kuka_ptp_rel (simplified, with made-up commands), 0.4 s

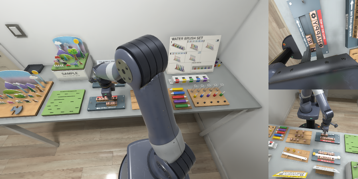R joints -37 38 85 0 57 127, 433 277 97, 0 -1 -100, 100 0 0, 19. Torso joints 486. Base. Camera 16 149 685, 62 -5 -78, -7 -100 0

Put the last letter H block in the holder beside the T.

PTP_REL {A1 -5.34, A2 5.35, A3 -3.80, A4 -0.01, A5 -1.56, A6 5.35}
GRIP(0.0)
